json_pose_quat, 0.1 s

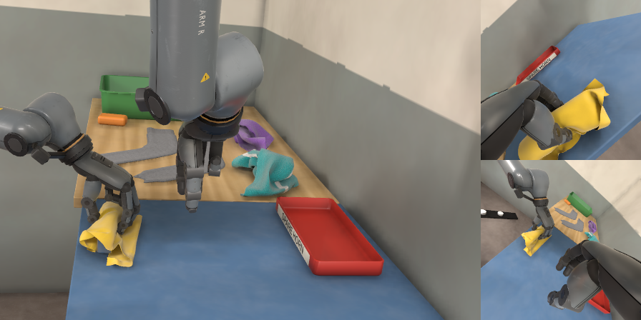R 446 -16 191, 0 1 -100, 25 97 1, 40, tips 17 18 124, 26 75 124, 6 75 124, -13 40 67. L 392 245 31, 5 -2 -100, -95 31 -6, 24, tips 16 -23 124, 25 -64 126, 6 -63 126, -13 -41 59. Camera 183 -753 494, 39 87 -30, 92 -38 10
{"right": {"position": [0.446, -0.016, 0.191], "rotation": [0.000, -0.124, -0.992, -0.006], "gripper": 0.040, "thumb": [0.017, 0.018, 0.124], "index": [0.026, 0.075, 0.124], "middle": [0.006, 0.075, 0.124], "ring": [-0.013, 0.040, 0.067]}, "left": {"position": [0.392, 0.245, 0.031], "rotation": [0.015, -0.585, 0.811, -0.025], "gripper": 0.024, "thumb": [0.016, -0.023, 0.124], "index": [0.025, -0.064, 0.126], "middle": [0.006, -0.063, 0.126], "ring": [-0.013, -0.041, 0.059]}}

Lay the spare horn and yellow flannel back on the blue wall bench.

{"right": {"position": [0.446, -0.016, 0.192], "ring": [-0.013, 0.040, 0.066]}, "left": {"position": [0.396, 0.244, 0.045], "rotation": [0.017, -0.584, 0.811, -0.027], "gripper": 0.009, "thumb": [0.019, -0.055, 0.113], "index": [0.024, -0.047, 0.119], "middle": [0.006, -0.047, 0.118], "ring": [-0.013, -0.041, 0.058]}}
